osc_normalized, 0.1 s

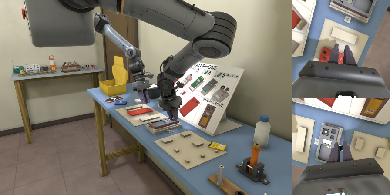R 451 -60 1006, 37 17 -91, 40 -92 0, 14. L 430 178 1020, 6 -36 -93, -99 -16 0, 20. Base. Camera -99 -756 1382, 47 83 -30, 86 -50 -2

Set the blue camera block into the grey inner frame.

[0.046, 0.040, 0.002, 0.002, 0.002, -0.102, 0.81, 0.000, 0.000, 0.000, 0.000, 0.000, 0.000, 0.58, 0.000, 0.000, 0.000]
